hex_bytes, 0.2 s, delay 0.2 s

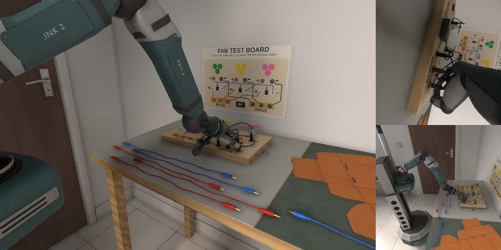R 176 318 736, 81 59 0, 3 -3 100, 1, tips 18 35 106, 18 58 108, 6 44 69. Base. Camera 364, -1 31 95, 100 3 0

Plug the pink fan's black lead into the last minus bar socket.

7FE7F97DD88D9628DEEA77FF8177E38067EF80080080480F800800800
